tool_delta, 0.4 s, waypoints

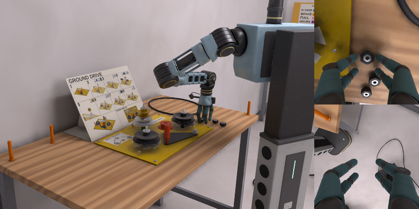R 711 442 1875, 0 100 0, 28 0 96, 39, tips 19 -28 131, 19 28 131, -19 28 131, -19 -28 131. L 258 586 1618, 0 100 -1, 46 0 89, 40, tips 19 28 131, 19 -28 131, -19 -28 131, -19 28 131. Base. Camera 608, 1 30 95, 100 -2 0

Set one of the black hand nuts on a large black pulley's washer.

R500500500500500500500i500500500m500500500r500499500 L500501502500500500490t500495500i500505500m500505500r500495500 B500500500
